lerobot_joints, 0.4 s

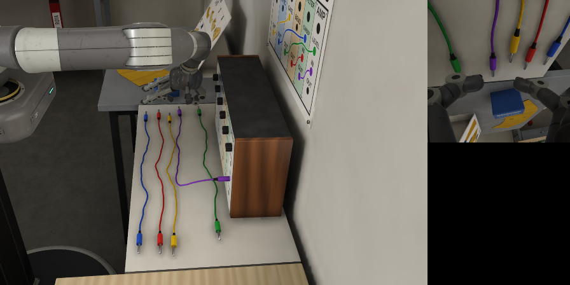R joints 10 83 69 93 -80 60 -130, 489 425 66, -20 35 -91, -98 -11 18, 42, tips 0 -34 158, 30 124 157, 0 32 160, -30 123 158. Torso joints 838. Camera 563 -949 835, 3 82 -57, 100 -2 3
{"j1.pos": 9.8, "j2.pos": 83.0, "j3.pos": 69.0, "j4.pos": 92.8, "j5.pos": -80.4, "j6.pos": 60.1, "j7.pos": -129.7, "grip.pos": 28, "thumb_x.pos": 0.0, "thumb_y.pos": -33.9, "thumb_z.pos": 158.3, "index_x.pos": 30.3, "index_y.pos": 124.4, "index_z.pos": 157.1, "middle_x.pos": 0.0, "middle_y.pos": 31.7, "middle_z.pos": 160.5, "ring_x.pos": -30.3, "ring_y.pos": 123.5, "ring_z.pos": 158.2, "t1.pos": 838.3}

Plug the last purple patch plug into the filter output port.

{"j1.pos": 8.7, "j2.pos": 84.7, "j3.pos": 67.2, "j4.pos": 91.7, "j5.pos": -81.3, "j6.pos": 57.9, "j7.pos": -129.1, "grip.pos": 17, "thumb_x.pos": 0.0, "thumb_y.pos": -26.6, "thumb_z.pos": 158.3, "index_x.pos": 30.3, "index_y.pos": 124.2, "index_z.pos": 157.2, "middle_x.pos": 0.0, "middle_y.pos": 22.3, "middle_z.pos": 160.5, "ring_x.pos": -30.3, "ring_y.pos": 124.7, "ring_z.pos": 157.4, "t1.pos": 838.2}
